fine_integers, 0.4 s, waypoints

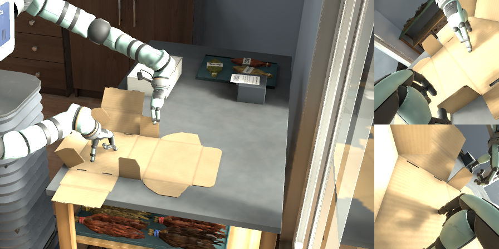R 436 -15 11, 1 0 -100, 56 83 0, 57, tips 10 -9 103, 11 84 105, 5 37 61. L 567 141 65, -1 0 -100, -18 98 0, 15, tips 14 -20 90, 14 -59 91, 5 -37 62. Base. Camera 942 -1353 982, -15 84 -51, 98 20 4
43553,-1463,1130,9147,29965,33,5685,1038,-898,10349,1081,8433,10505,522,3660,6070,56680,14065,6533,2909,-31216,41,1537,1395,-1988,9020,1431,-5910,9125,545,-3661,6249,0,0,0

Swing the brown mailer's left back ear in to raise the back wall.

43380,-1541,114,9127,30010,6,5312,1241,-609,10446,1283,8496,10510,524,3661,6082,56774,13990,4779,3050,-31200,8,1599,1421,-1904,9025,1434,-5844,9118,546,-3662,6261,10,41,-4
